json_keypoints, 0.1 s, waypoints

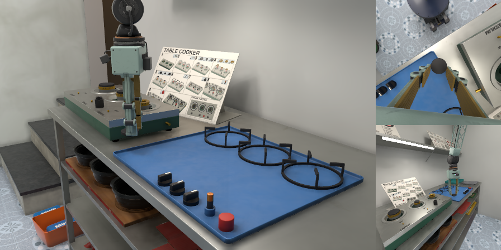R 646 -251 93, 0 -1 -100, 63 77 0, 54. Base. Camera 191 -1209 427, 54 79 -30, 83 -56 0
{"arm": {"points": [645.6, -250.0, 213.0, 622.5, -279.8, 93.2, 669.6, -222.1, 92.9]}, "base": [0.0, 0.0, 0.000]}

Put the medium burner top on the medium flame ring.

{"arm": {"points": [708.6, -158.4, 259.5, 688.6, -183.6, 139.5, 729.4, -133.4, 139.6]}, "base": [-0.5, 0.0, 0.000]}
